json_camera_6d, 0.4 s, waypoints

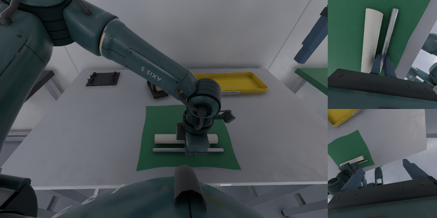R 325 -96 245, 0 70 71, 99 10 -10, 110. L 77 125 407, -1 70 72, 0 72 -70, 11. Base. Head 8 45. Camera 390, 0 -70 -71
{"right": {"position": [0.325, -0.096, 0.245], "rotation": [0.138, -0.704, 0.697, 0.990, 0.099, -0.097], "gripper": 0.110}, "left": {"position": [0.077, 0.125, 0.407], "rotation": [1.000, 0.006, 0.004, -0.002, 0.716, -0.698], "gripper": 0.011}, "base": [0.000, 0.000, 0.000], "head": [0.139, 0.790]}

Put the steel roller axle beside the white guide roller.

{"right": {"position": [0.325, -0.096, 0.245], "rotation": [0.138, -0.703, 0.697, 0.990, 0.099, -0.097], "gripper": 0.110}, "left": {"position": [0.077, 0.125, 0.407], "rotation": [1.000, 0.007, 0.004, -0.002, 0.717, -0.698], "gripper": 0.026}, "base": [0.000, 0.000, 0.000], "head": [0.138, 0.790]}
